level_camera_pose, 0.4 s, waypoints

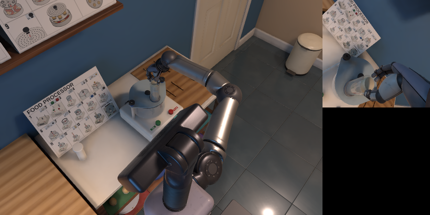R -31 935 871, 7 100 -4, -73 8 68, 31, tips 12 15 104, 20 59 105, 5 58 106, -8 36 47. Base. Camera 1257, 0 80 61, 100 0 0
R492734468507600496427508568031t500500500i500500500m500500500r500500500 B500500500

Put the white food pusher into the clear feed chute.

R492732467507600496427508568066t500485500i500519500m500521500r500498506
